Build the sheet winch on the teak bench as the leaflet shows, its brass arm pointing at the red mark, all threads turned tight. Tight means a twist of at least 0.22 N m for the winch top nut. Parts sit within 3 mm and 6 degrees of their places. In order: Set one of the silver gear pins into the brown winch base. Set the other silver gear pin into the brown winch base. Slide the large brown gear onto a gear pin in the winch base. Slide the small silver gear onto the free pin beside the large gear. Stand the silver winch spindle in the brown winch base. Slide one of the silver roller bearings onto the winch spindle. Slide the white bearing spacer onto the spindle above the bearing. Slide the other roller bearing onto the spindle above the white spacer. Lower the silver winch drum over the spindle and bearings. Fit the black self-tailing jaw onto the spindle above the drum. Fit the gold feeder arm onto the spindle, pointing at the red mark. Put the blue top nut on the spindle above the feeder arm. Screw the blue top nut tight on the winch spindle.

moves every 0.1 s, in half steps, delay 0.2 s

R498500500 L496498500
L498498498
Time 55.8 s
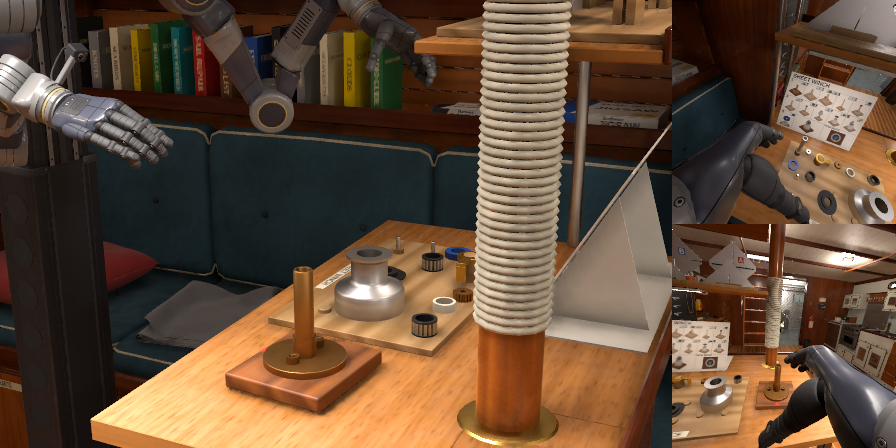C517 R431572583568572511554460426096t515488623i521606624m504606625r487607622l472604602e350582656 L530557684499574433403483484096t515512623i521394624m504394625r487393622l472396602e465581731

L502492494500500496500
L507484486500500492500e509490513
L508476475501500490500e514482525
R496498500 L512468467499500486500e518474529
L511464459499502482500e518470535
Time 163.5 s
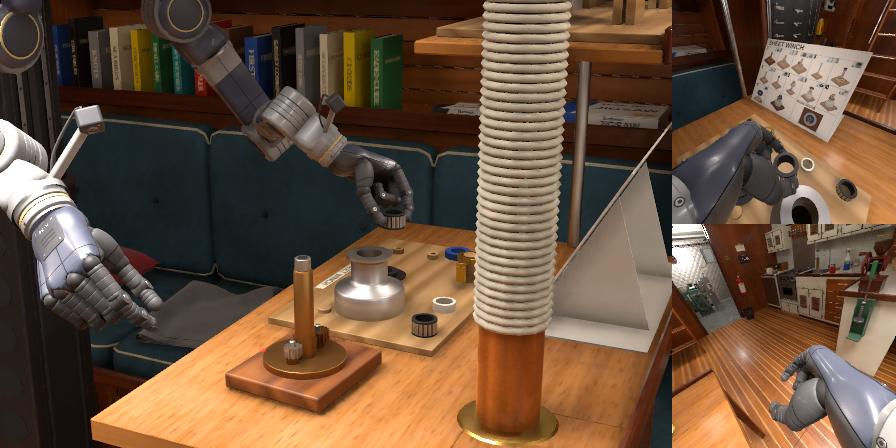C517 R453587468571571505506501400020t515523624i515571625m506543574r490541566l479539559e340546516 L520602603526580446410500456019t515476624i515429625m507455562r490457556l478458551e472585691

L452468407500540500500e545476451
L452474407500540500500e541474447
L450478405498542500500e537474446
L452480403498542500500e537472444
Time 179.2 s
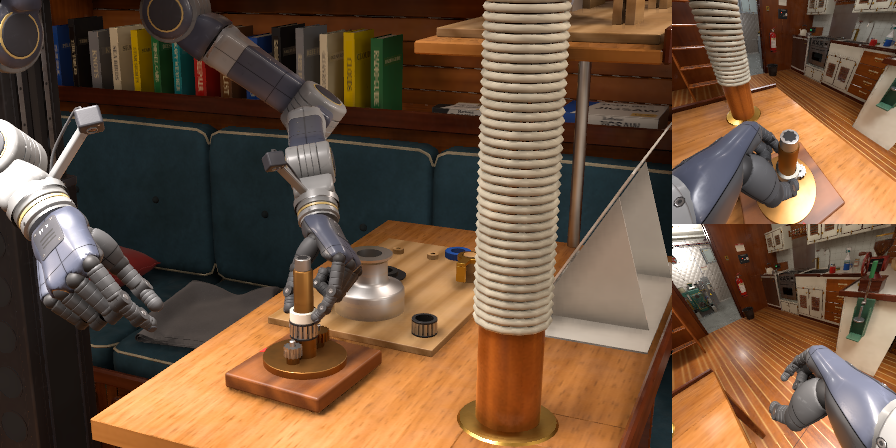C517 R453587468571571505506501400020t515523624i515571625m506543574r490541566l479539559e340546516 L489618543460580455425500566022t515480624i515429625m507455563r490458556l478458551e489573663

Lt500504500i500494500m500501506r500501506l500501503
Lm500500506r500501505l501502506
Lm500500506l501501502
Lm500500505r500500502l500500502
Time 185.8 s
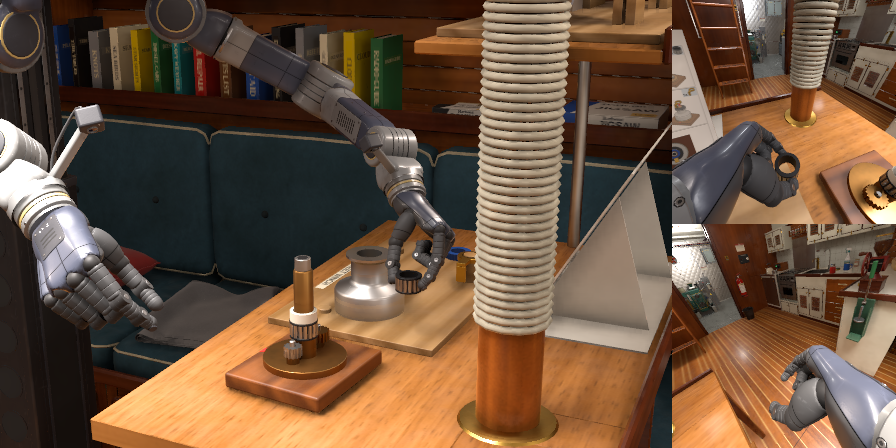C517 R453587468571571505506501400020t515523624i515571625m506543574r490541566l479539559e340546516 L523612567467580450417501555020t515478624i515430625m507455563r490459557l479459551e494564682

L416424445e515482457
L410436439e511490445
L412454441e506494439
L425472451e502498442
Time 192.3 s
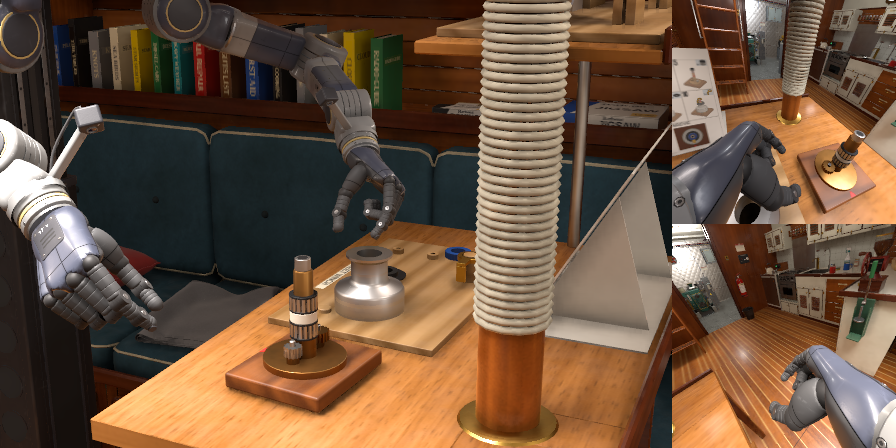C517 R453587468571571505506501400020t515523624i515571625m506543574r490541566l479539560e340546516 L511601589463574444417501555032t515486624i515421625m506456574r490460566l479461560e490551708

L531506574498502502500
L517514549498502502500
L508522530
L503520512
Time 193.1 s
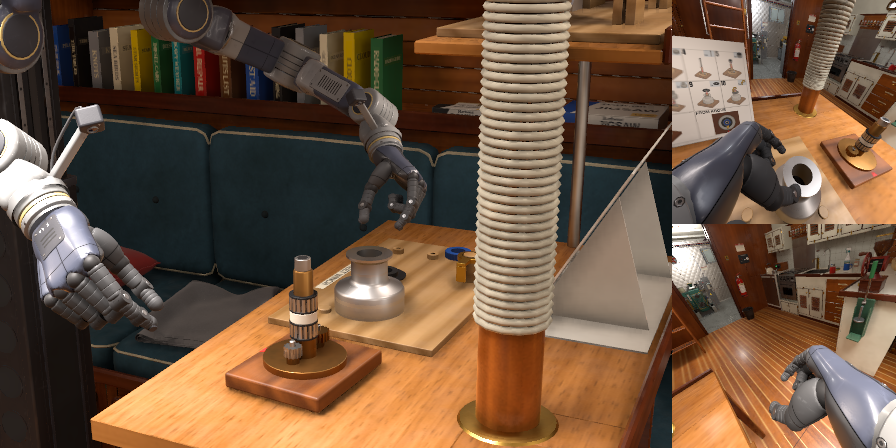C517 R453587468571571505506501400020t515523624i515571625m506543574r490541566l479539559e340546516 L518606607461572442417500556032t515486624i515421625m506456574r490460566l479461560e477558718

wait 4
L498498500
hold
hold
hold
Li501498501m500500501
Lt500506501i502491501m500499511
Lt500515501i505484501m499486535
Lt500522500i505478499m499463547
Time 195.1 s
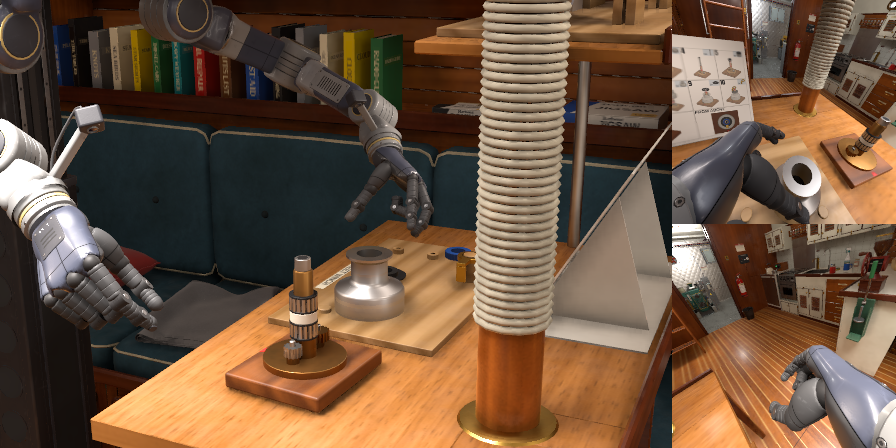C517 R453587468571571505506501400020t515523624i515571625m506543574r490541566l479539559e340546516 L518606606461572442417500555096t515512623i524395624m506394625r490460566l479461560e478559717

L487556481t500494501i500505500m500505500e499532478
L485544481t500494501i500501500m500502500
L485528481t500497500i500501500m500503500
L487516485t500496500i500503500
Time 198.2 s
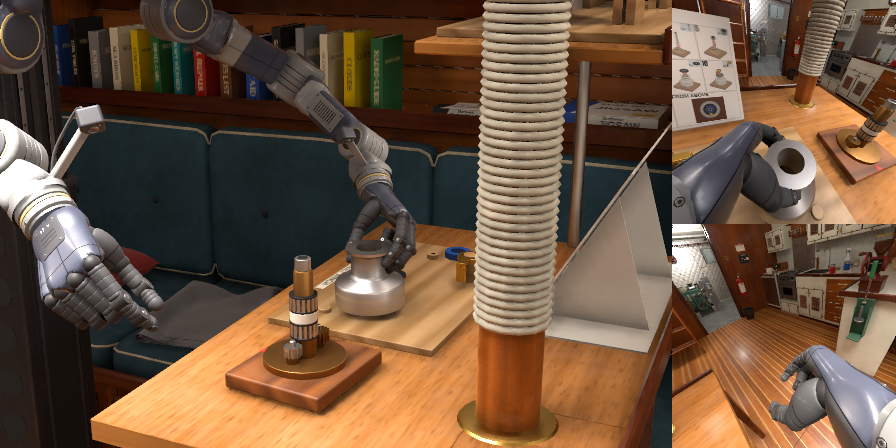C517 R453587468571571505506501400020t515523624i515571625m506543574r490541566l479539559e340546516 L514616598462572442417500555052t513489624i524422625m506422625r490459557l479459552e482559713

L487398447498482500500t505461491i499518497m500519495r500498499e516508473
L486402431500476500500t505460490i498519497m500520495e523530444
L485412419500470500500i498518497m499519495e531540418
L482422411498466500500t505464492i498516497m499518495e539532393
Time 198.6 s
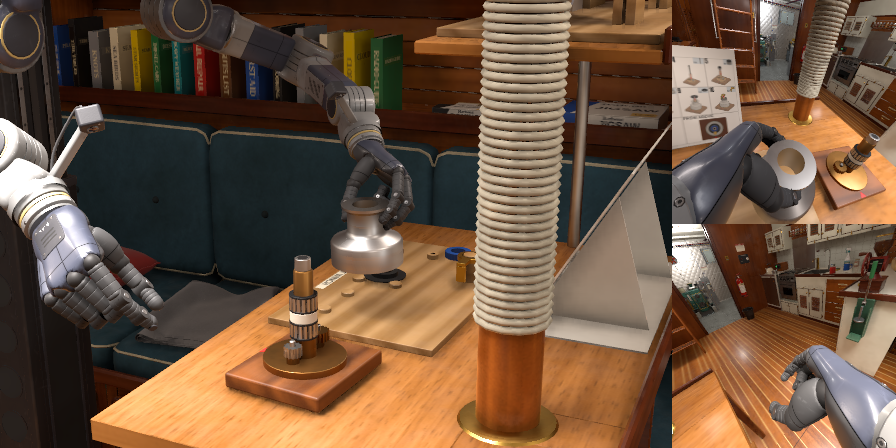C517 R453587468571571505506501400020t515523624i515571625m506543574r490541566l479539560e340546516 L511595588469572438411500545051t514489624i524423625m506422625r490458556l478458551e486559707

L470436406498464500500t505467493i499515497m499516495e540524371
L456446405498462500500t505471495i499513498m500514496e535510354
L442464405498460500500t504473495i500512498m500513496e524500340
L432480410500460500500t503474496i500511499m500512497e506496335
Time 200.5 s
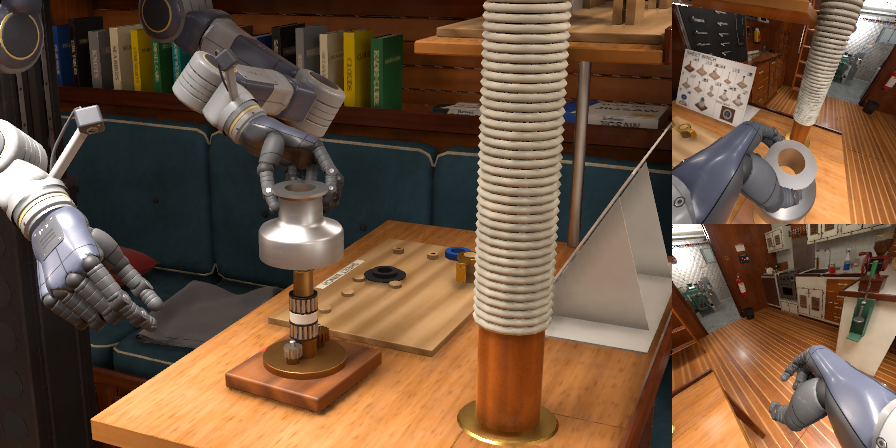C517 R453587468571571505506501400020t515523624i515571625m506543574r490541566l479539560e340546516 L489580543513572432402500481052t515489624i524423625m506423625r490457556l478458551e489564641

L498494506
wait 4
L500500502
L500510504
L498522504
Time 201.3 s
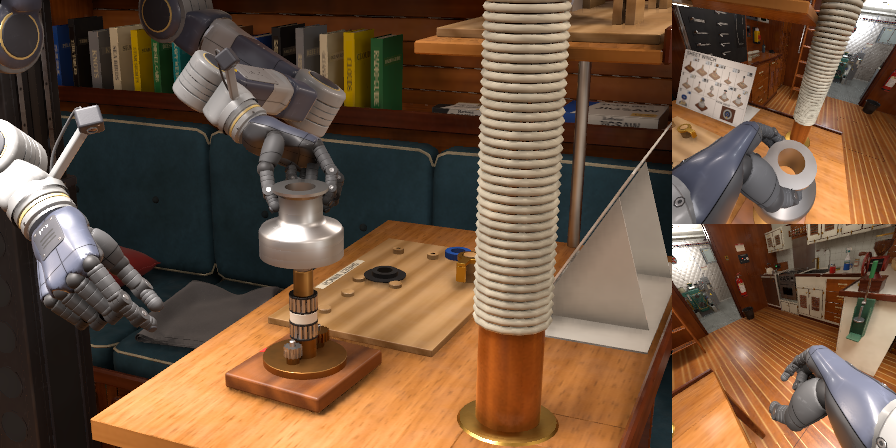C517 R453587468571571505506501400020t515523624i515571625m506543574r490541566l479539559e340546516 L489580544513572432402500481052t515489624i524423625m506423625r490457556l478458551e489564641

L498538504
L498552504t505470495e493520510
L500560504e491520513
L500562504e489522513
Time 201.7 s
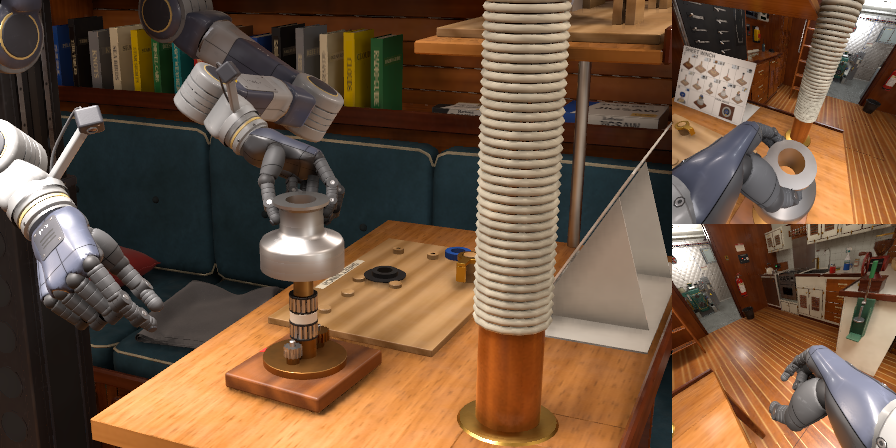C517 R453587468571571505506501400020t515523624i515571625m506543574r490541566l479539559e340546516 L489588543513572432402500481052t515489624i524423625m506423625r490457556l478458551e488568643

L498552506e489520509
L498538506e492514504
L498526504e494508502
L498520504e494508500
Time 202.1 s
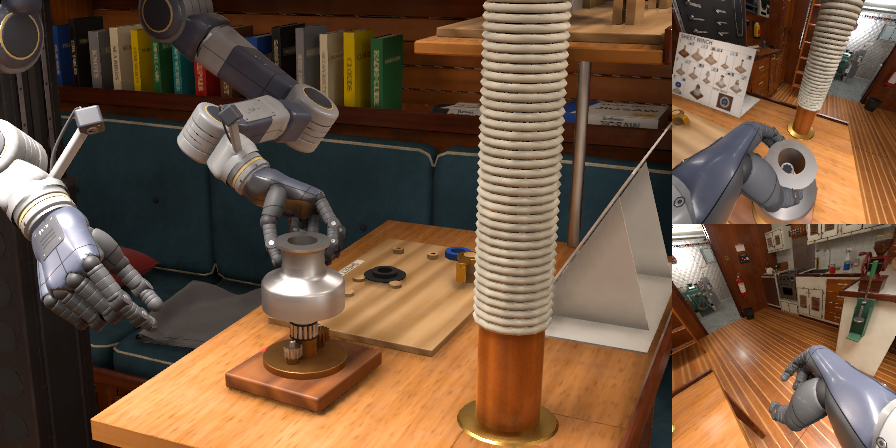C517 R453587468571571505506501400020t515523624i515571625m506543574r490541566l479539559e340546516 L490601544513572432402500481052t516490624i524423625m506423625r490457556l478458551e485572645

L498520504e494508500
L498524504e494508500
L498534504t503469494e492510502
L498542504e490512503
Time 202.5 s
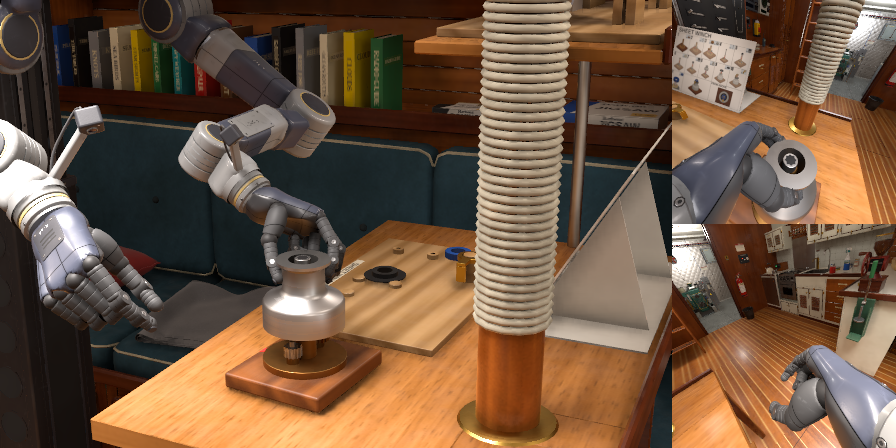C517 R453587468571571505506501400020t515523624i515571625m506543574r490541566l479539559e340546516 L490607544513572432402500481052t516490624i524423625m506423625r490457556l478458551e484574646

L498534504e490510501
L498520504e494506500
L498510504e496504498
L498504504e498502498
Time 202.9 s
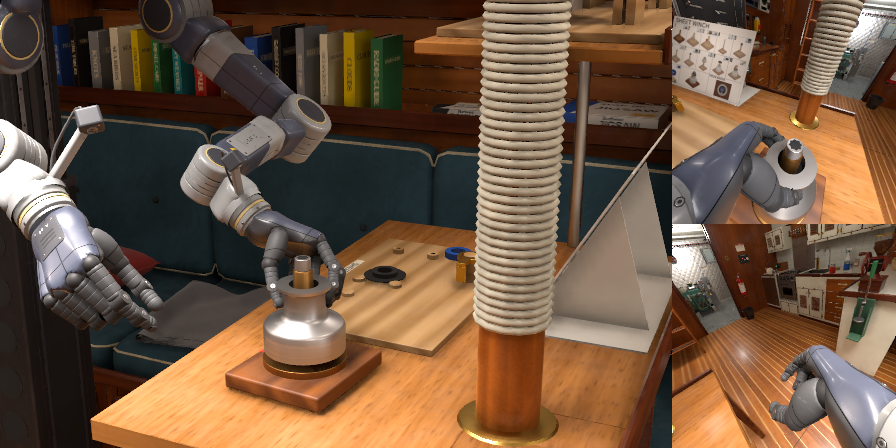C517 R453587468571571505506501400020t515523624i515571625m506543574r490541566l479539559e340546516 L490615544513572432402500481052t515489624i524423625m506423625r490457556l478458551e482576646

L498500504e500500498
Le500498498
hold
hold
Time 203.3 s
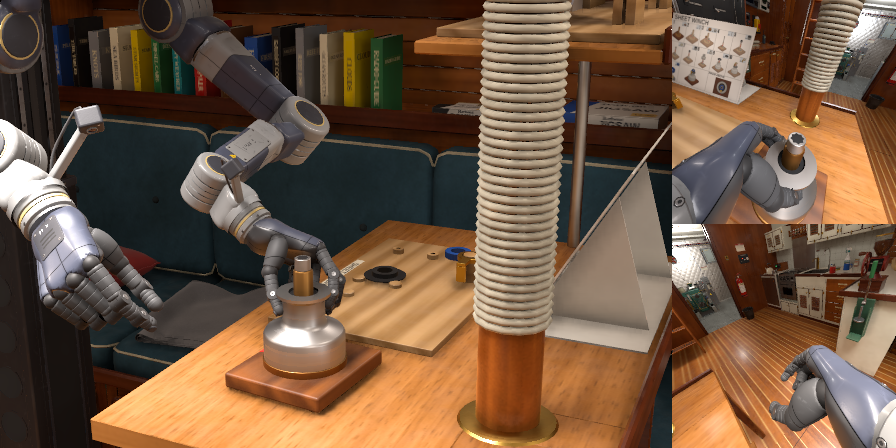C517 R453587468571571505506501400020t515523624i515571625m506543574r490541566l479539559e340546516 L489616544513572432402500481052t515489624i524423625m507423625r490457556l478458551e482577647

L500500502t502477497i499510499m499511497
Lt501492500i500503500m500504499
Lt500501500i500499500m500499500
Lt500502500i500498500m500498500
Lt500503500i500497500m500497500
L498498502t500503500i500496500m500496500
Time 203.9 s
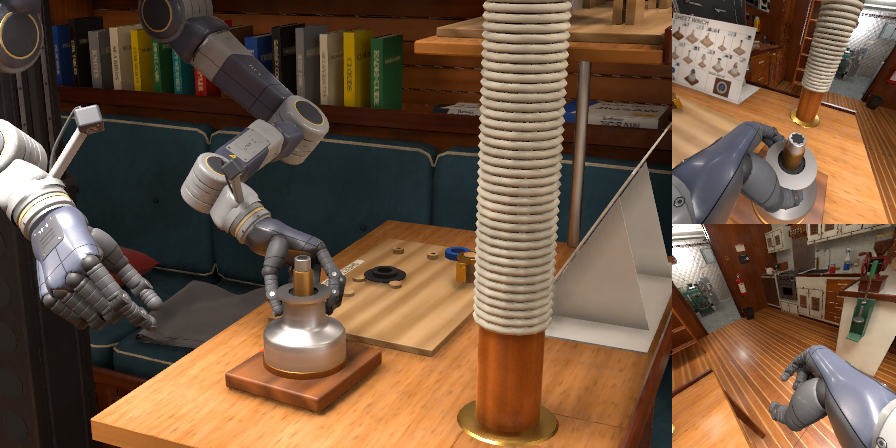C517 R453587468571571505506501400020t515523624i515571625m506543574r490541566l479539559e340546516 L490617544513572432402500481057t515492624i524421625m506421625r490457556l478458551e482577647

Lt500510500i500488500m500487500r500500503l500502504
Li500486500m500486500r500501504l500501503
Lt500506500r500502507l501502506
hold
Lr500500503l500500503
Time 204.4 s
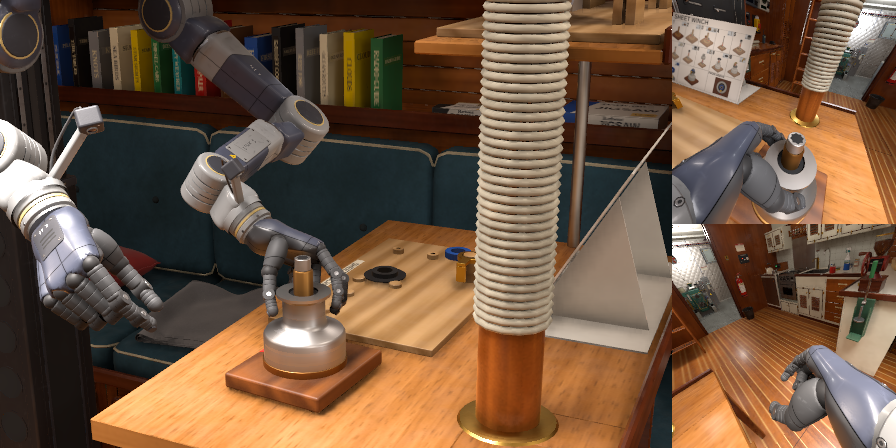C517 R453587468571571505506501400020t515523624i515571625m506543574r490541566l479539559e340546516 L490616544513572432402500481079t515501625i524407625m506408625r490458559l478460554e482577646

Lr500500502l500500502
Lr500500502l500500502
hold
hold
Lr500501501
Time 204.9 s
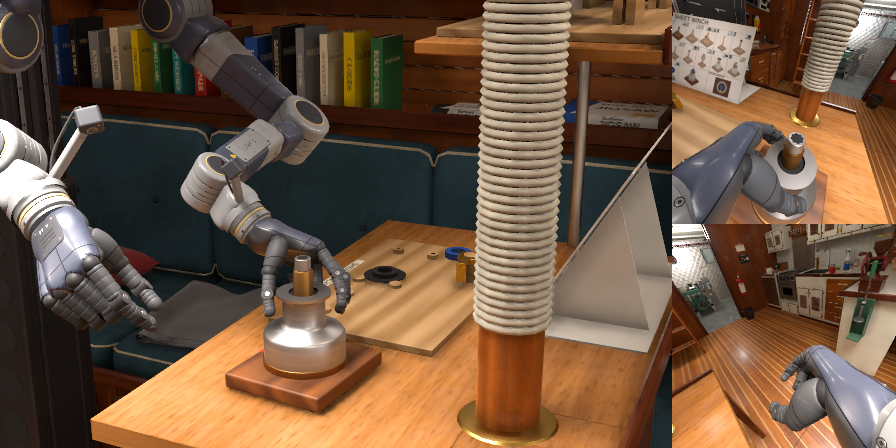C517 R453587468571571505506501400020t515523624i515571625m506543574r490541566l479539560e340546516 L490616544513572432402500481082t515502624i524405625m507406625r490460566l478461559e482577646

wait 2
L496492532500498500500
L492490565500496500500
L498494596500494500500e507518576
L507498616500490500500e506514594
L524510621502486500500e498512602
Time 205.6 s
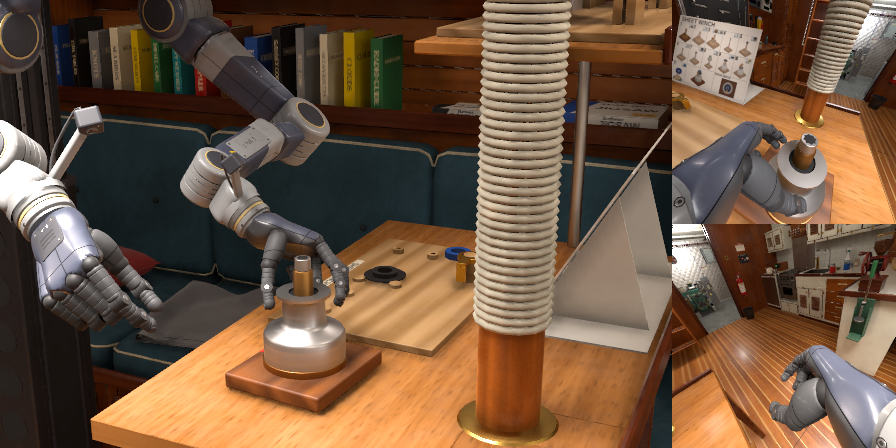C517 R453587468571571505506501400020t515523624i515571625m506543574r490541566l479539559e340546516 L489615553514572432402500479082t515502624i524405625m507406625r490460566l478461559e483580657

L535524618504486502500e494504603
L547532613504484502500e494494599
L555536609504482502500e492488591
L555532611504478502500e472498590
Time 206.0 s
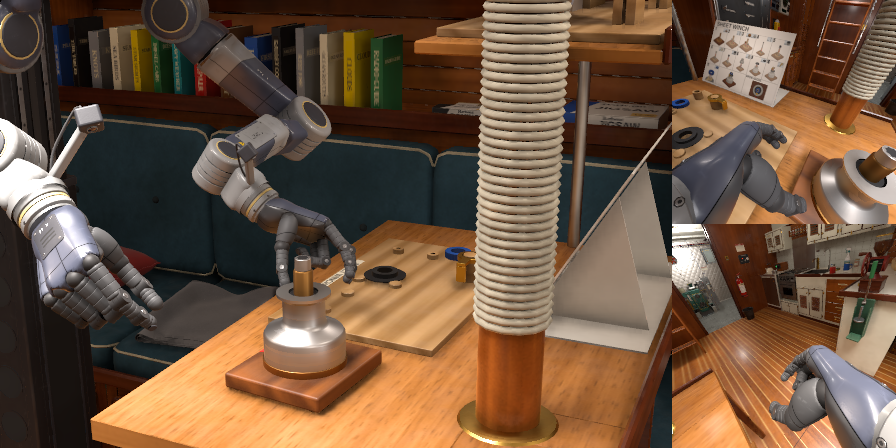C517 R453587468571571505506501400020t515523624i515571625m506543574r490541566l479539560e340546516 L495619578520573435405500470082t515502624i524405625m507405625r490460566l478461559e482580680

L549522615504476502500e461500587
L537506618504474502500e467488580
L528490621506470502500e455492575
L515474619506468504500e450492569
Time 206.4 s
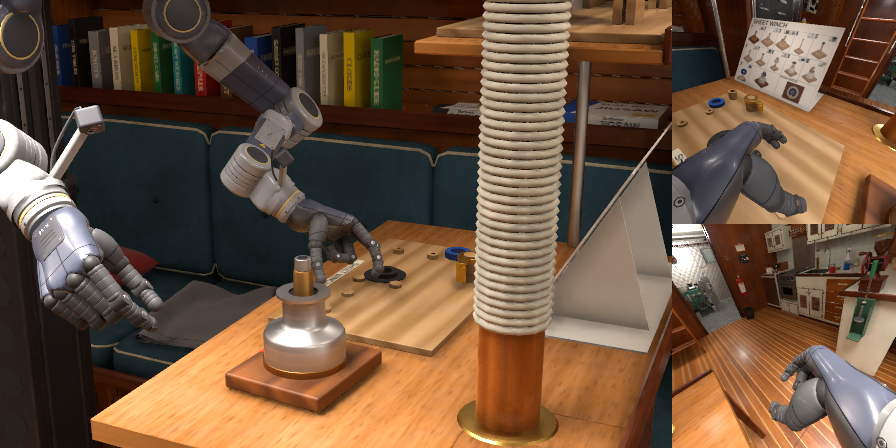C517 R453587468571571505506501400020t515523624i515571625m506543574r490541566l479539559e340546516 L507625603530575441411500454082t515502625i524405625m506405625r490460566l478461559e475579699

L505466612504470504500
L504468596504472504500
L505476580504476504500
L506490558504480504500
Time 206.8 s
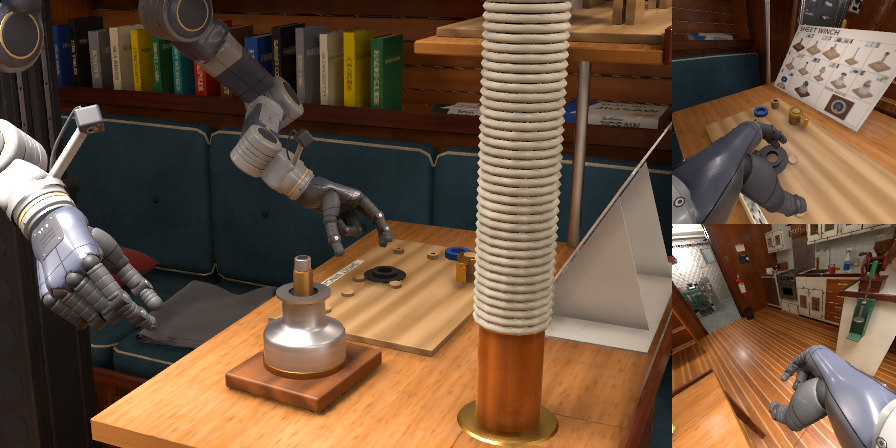C517 R453587468571571505506501400020t515523624i515571625m506543574r490541566l479539559e340546516 L511619628541577451424500435082t515502625i524405625m506405625r490460566l478461559e466575714

L506502538504484502500
L507510520502490502500
L506514506500496500500e504502496
L502510502500498500500
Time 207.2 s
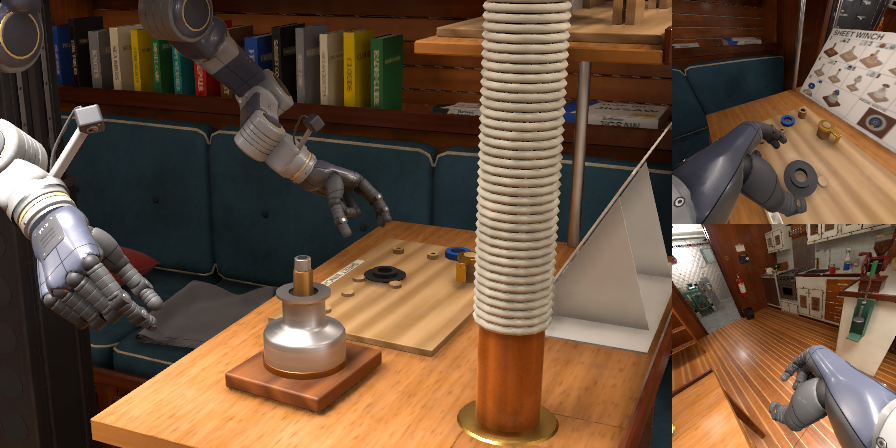C517 R453587468571571505506501400020t515523624i515571625m506543574r490541566l479539559e340546516 L512618640545580460433500425082t515502625i524405625m506405625r490460566l478461559e463575717

hold
hold
hold
Lt500501500i499498500m499506499
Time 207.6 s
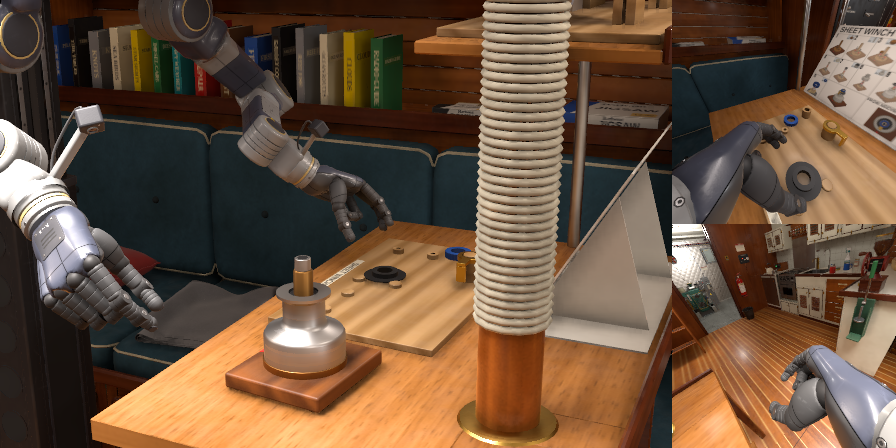C517 R453587468571571505506501400020t515523624i515571625m506543574r490541566l479539560e340546516 L513619640545580460434500425082t515502625i524405625m506405625r490460566l478461559e463575716

Lt500504500i496495500m498527491
Lt500508499i493492499m499542474
Lt500509499i493492499m500541460
Lm501524460
Lm500509479
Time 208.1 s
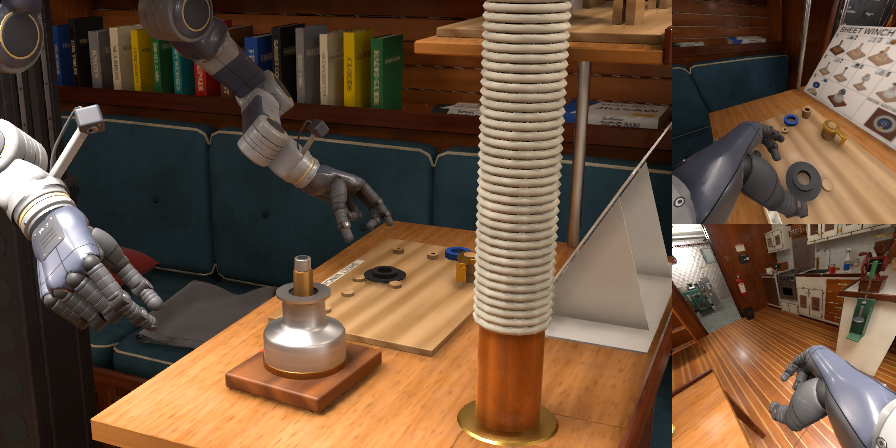C517 R453587468571571505506501400020t515523624i515571625m506543574r490541566l479539560e340546516 L513619640545580460434500425073t515509624i518397625m505447600r490460566l478461559e463575716

Lm501502490
Lm500500496
hold
hold
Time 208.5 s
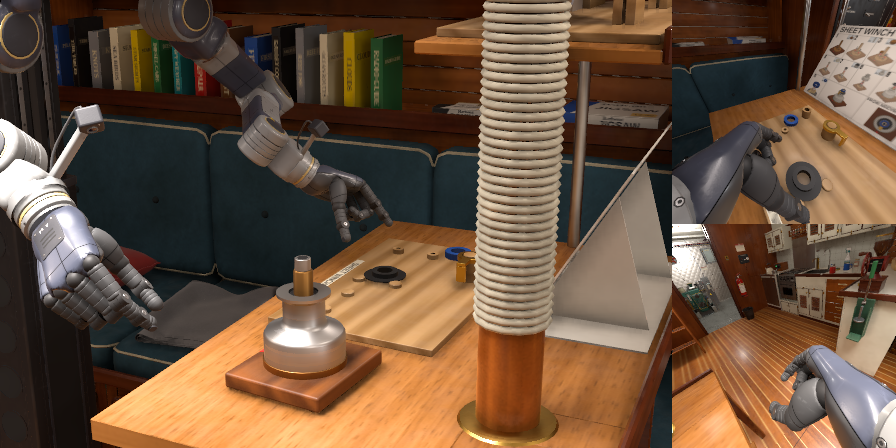C517 R453587468571571505506501400020t515523624i515571625m506543574r490541566l479539559e340546516 L513619640545580460434500425071t515512623i516396625m506456576r490460566l478461559e463575716

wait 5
L504514496t500496501i499502500
L511532491t500485502i499510501
L515542489t500483501i500512500e489524483
L517544487t500486500e479532479
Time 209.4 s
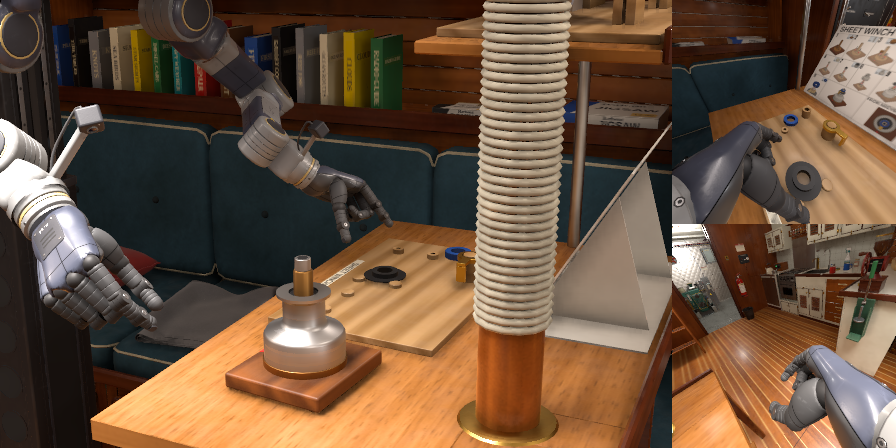C517 R453587468571571505506501400020t515523624i515571625m506543574r490541566l479539559e340546516 L514622639545580460434500425068t515510623i515399625m506456575r490460566l478461559e464576715

L515540489t500498500i500502500e485526479
L513532491t500487500i500513501m500500498r500500499l500500499
L511524491t500498500i500505500m500501500r500499500l501500500
L508520494r500499500
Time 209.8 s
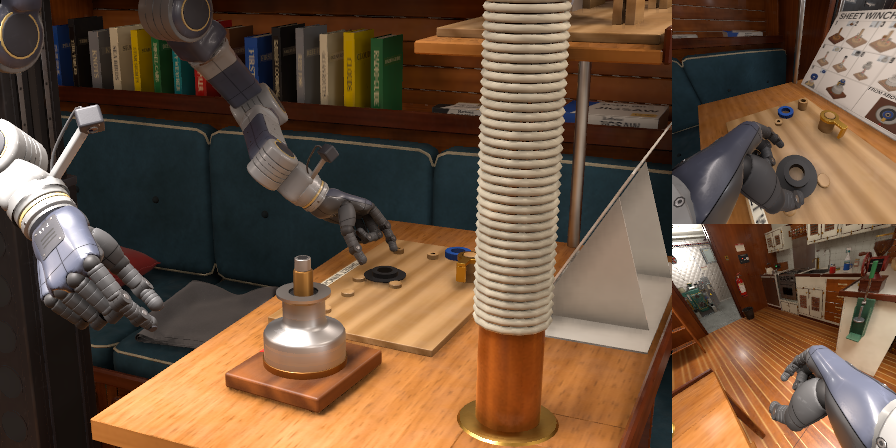C517 R453587468571571505506501400020t515523624i515571625m506543574r490541566l479539560e340546516 L518631636545580460434500425048t515496624i515409626m506456575r490460566l478461559e461582711

L506514496m500500501r500500501l500500501
L506508498
L502504500
hold
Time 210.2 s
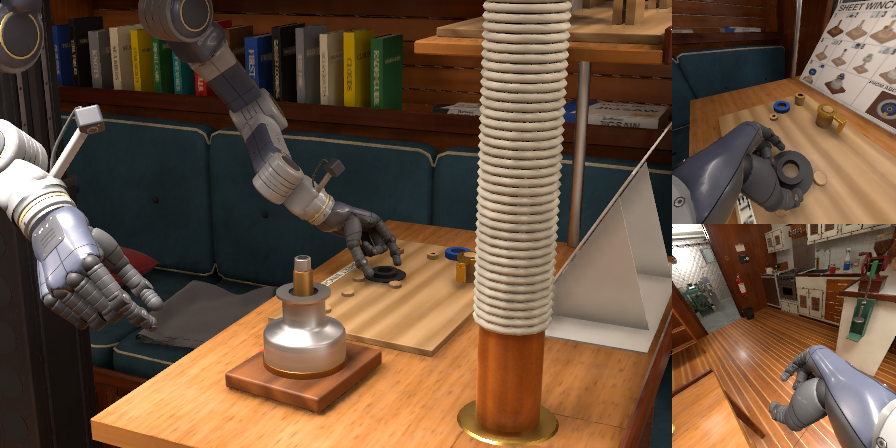C517 R453587468571571505506501400020t515523624i515571625m506543574r490541566l479539559e340546516 L520635634545580460434500425042t515492624i515414625m506457575r490460566l479461559e461583708

hold
hold
Lt500494500i500506500
hold
hold
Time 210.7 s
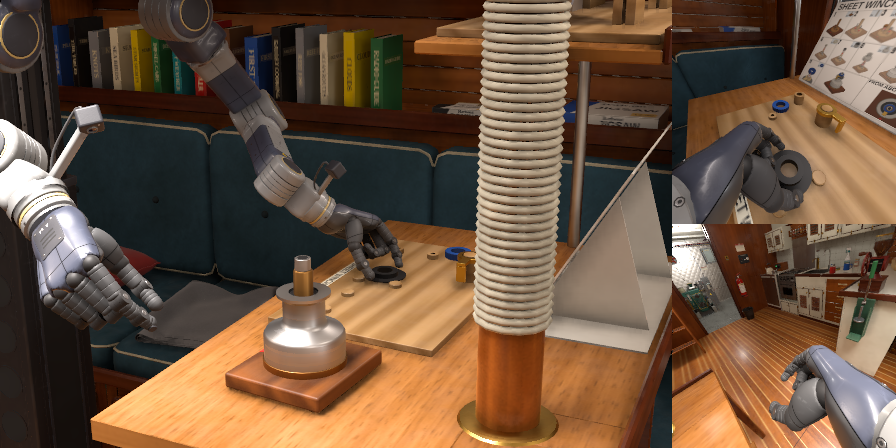C517 R453587468571571505506501400020t515523624i515571625m506543574r490541566l479539559e340546516 L520636634545580460434500425041t515492624i515415625m506456575r490460566l478461560e461583708

Lt500496500i500505500
Li500505500
Lt500499500i500503500
Lt500492499i500509499m500500498r500500498l501500498
Lt501485498i501515498m500500497r500500497
Lt501482498i502517498l501500497
Li502517497m500500497r500500497
